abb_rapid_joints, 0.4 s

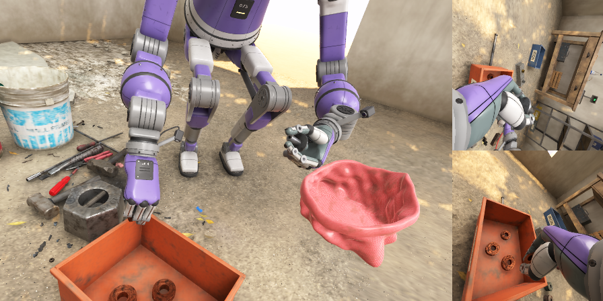R joints 31 12 1 99 3 -45 -8, 486 -280 219, 1 -23 -97, 99 14 -2, 0, tips 17 34 123, 18 51 122, 6 46 60, -11 43 56. L joints 42 25 -26 100 107 -32 54, 521 -4 441, 12 -91 39, -66 22 72, 4, tips 14 -33 123, 17 -59 124, 7 -45 63, -11 -43 56. Torso joints 18. Camera 881 -257 652, -80 29 -52, 24 96 16
T_ROB_R: MoveAbsJ [30.9,12.4,1.4,98.9,3.4,-45.2,-7.8], vmax, fine, tool0;
T_ROB_R: g_MoveTo 0.2;
T_ROB_R: Set_thumb [17.1,33.5,123.0];
T_ROB_R: Set_index [17.7,51.5,121.7];
T_ROB_R: Set_middle [6.2,45.9,60.1];
T_ROB_R: Set_ring [-10.6,43.3,55.8];
T_ROB_L: MoveAbsJ [42.5,25.1,-25.9,99.5,107.2,-32.2,53.6], vmax, fine, tool0;
T_ROB_L: g_MoveTo 4.1;
T_ROB_L: Set_thumb [14.4,-33.0,123.2];
T_ROB_L: Set_index [16.7,-59.3,124.5];
T_ROB_L: Set_middle [6.7,-45.0,63.1];
T_ROB_L: Set_ring [-10.7,-43.1,55.9];
Set_torso [17.5];

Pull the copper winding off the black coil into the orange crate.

T_ROB_R: MoveAbsJ [31.2,12.5,2.3,97.7,5.9,-47.0,7.3], vmax, fine, tool0;
T_ROB_R: g_MoveTo 0.0;
T_ROB_R: Set_thumb [15.0,65.5,108.0];
T_ROB_R: Set_index [21.5,29.2,109.1];
T_ROB_R: Set_middle [6.3,45.1,62.8];
T_ROB_L: MoveAbsJ [42.5,25.0,-25.9,99.3,107.3,-32.3,53.3], vmax, fine, tool0;
T_ROB_L: g_MoveTo 0.5;
T_ROB_L: Set_thumb [15.0,-40.2,121.5];
T_ROB_L: Set_index [17.4,-52.6,122.8];
T_ROB_L: Set_ring [-10.8,-43.2,55.9];
Set_torso [19.2];
